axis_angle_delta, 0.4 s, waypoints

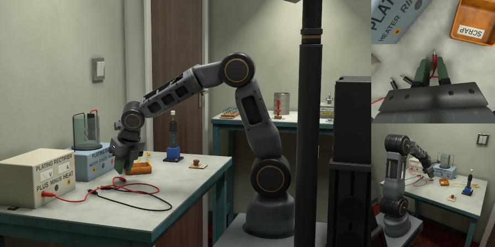R 523 35 48, 34 -20 -92, -51 -86 0, 20. Base. Camera -190 1320 416, 36 -92 -16, -93 -36 -1

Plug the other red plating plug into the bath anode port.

position: -0.3 0.1 -3.2; rotation: 0.00 0.00 -1.00 8.0; gripper: 0.0
base: 0.0 0.0 0.0
